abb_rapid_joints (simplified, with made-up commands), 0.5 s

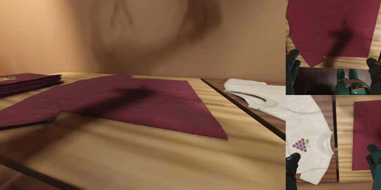R joints 131 67 -68 79 -72 114 137, 532 -231 321, 0 0 -100, 0 100 0, 126, tips 0 -75 146, 12 74 147, -12 74 147. L joints 158 54 -106 47 -56 115 -64, 554 230 426, 0 0 -100, 0 -100 0, 126, tips 0 75 145, 12 -74 147, -12 -74 147. Torso joints 389. Base. Head 15 22. Camera 186 24 152, 90 24 -37, 26 -97 0
T_ROB_R: MoveAbsJ [131.0,67.2,-68.3,79.0,-72.0,114.5,136.5], v10, fine, tool0;
T_ROB_R: g_MoveTo 126.1;
T_ROB_R: Set_thumb [0.0,-74.9,145.6];
T_ROB_R: Set_index [11.5,73.6,146.7];
T_ROB_R: Set_middle [-11.5,73.6,146.7];
T_ROB_L: MoveAbsJ [157.6,54.3,-105.6,47.3,-55.6,115.1,-64.3], v10, fine, tool0;
T_ROB_L: g_MoveTo 126.1;
T_ROB_L: Set_thumb [0.0,75.1,145.4];
T_ROB_L: Set_index [11.5,-74.1,146.5];
T_ROB_L: Set_middle [-11.5,-74.1,146.5];
Set_torso [389.3];
Set_base [0.0,0.0,0.0];
Set_head [15.1,21.9];

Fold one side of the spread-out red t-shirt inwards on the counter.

T_ROB_R: MoveAbsJ [131.8,68.0,-70.5,82.4,-70.0,112.2,134.8], v30, fine, tool0;
T_ROB_R: g_MoveTo 107.2;
T_ROB_R: Set_thumb [0.0,-62.9,145.6];
T_ROB_R: Set_index [11.5,61.6,146.7];
T_ROB_R: Set_middle [-11.5,61.6,146.7];
T_ROB_L: MoveAbsJ [158.6,59.9,-106.3,56.5,-55.1,112.8,-57.4], v80, fine, tool0;
T_ROB_L: g_MoveTo 107.6;
T_ROB_L: Set_thumb [0.0,63.1,145.4];
T_ROB_L: Set_index [11.5,-62.1,146.5];
T_ROB_L: Set_middle [-11.5,-62.1,146.5];
Set_head [15.0,22.0];
